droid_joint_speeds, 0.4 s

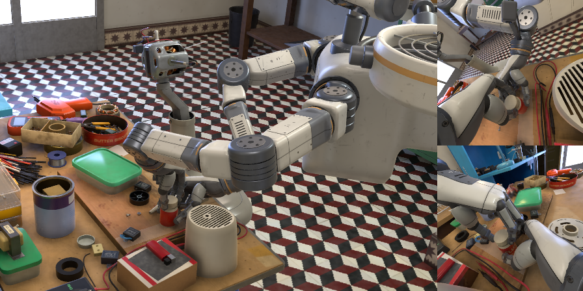R joints 78 -19 -126 93 -164 87 10, 380 206 43, 41 69 -60, 85 -52 -1, 32, tips 15 27 124, 24 74 125, 6 74 124, -10 40 58, -21 40 53. L joints 83 63 -95 93 124 -72 -85, 384 209 85, -1 0 -100, 26 97 0, 27, tips 13 -26 124, 25 -66 126, 7 -69 125, -10 -42 56, -22 -41 51. Torso joints 361. Camera 151 1304 826, 11 -88 -47, -98 -17 9

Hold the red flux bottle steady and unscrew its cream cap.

[0.00, 0.00, 0.00, 0.00, 0.00, 0.00, 0.00, 0.82, 0.000, 0.003, 0.000, -0.002, -0.003, -0.002, 0.000, 0.000, 0.000, 0.000, 0.000, 0.000, -0.002, 0.003, -0.005, 0.11, 0.45, -0.20, 0.61, -0.41, 0.87, 1.30, 0.90, 0.006, -0.001, -0.001, 0.000, 0.000, 0.000, 0.000, 0.000, 0.000, 0.000, 0.000, 0.000, 0.000, 0.000, 0.000, 0.001]
